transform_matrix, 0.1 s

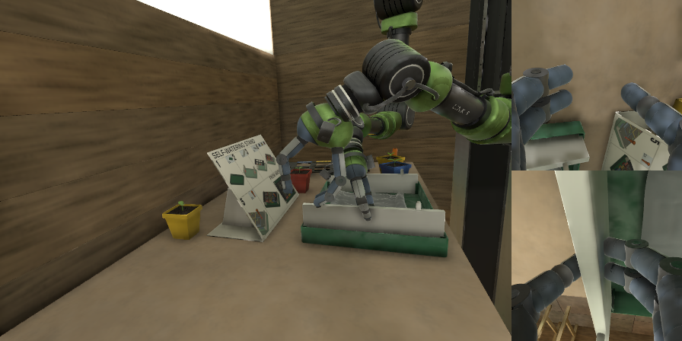R 370 110 84, -13 28 -95, -49 -85 -18, 9, tips 0 -14 144, 12 13 146, -12 11 146. L 559 245 203, 33 -9 -94, 85 -41 34, 41, tips 0 29 145, 12 -28 147, -12 -28 147. Base. Camera 694 709 356, -11 -97 -22, -99 13 -9
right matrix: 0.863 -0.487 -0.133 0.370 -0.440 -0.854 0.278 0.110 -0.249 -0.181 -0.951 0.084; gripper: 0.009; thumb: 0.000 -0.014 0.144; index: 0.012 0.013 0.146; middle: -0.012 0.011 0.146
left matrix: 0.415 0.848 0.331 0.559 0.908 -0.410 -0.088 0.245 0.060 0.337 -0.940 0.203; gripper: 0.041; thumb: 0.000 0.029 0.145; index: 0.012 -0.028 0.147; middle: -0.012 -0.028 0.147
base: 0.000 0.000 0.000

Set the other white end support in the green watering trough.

right matrix: 0.863 -0.487 -0.133 0.370 -0.440 -0.854 0.277 0.109 -0.248 -0.180 -0.952 0.082; gripper: 0.000; thumb: 0.000 0.003 0.137; index: 0.012 -0.008 0.136; middle: -0.012 -0.008 0.135
left matrix: 0.415 0.848 0.330 0.560 0.908 -0.410 -0.088 0.245 0.060 0.337 -0.940 0.203; thumb: 0.000 0.030 0.145; index: 0.012 -0.029 0.147; middle: -0.012 -0.029 0.147
